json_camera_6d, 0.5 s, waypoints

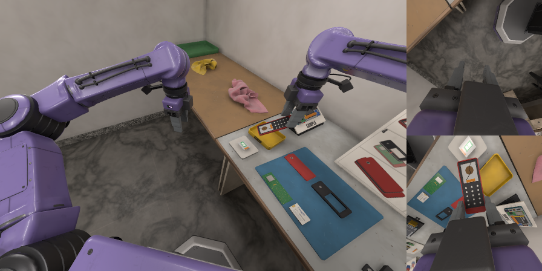R 294 -59 493, 1 67 74, 6 -74 67, 47. L -79 -43 513, 0 67 74, -30 71 -64, 45. Base. Head 11 48. Camera 504, 0 -67 -75
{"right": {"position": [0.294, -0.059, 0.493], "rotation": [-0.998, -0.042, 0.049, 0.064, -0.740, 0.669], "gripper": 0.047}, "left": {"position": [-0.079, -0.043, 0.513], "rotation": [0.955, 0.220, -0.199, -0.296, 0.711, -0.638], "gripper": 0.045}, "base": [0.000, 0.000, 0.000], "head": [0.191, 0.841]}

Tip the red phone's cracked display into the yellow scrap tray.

{"right": {"position": [0.317, -0.102, 0.527], "rotation": [-0.913, 0.358, 0.197, -0.147, -0.736, 0.660], "gripper": 0.038}, "left": {"position": [-0.079, -0.043, 0.513], "rotation": [0.955, 0.219, -0.199, -0.296, 0.711, -0.638], "gripper": 0.045}, "base": [0.000, 0.000, 0.000], "head": [0.188, 0.839]}
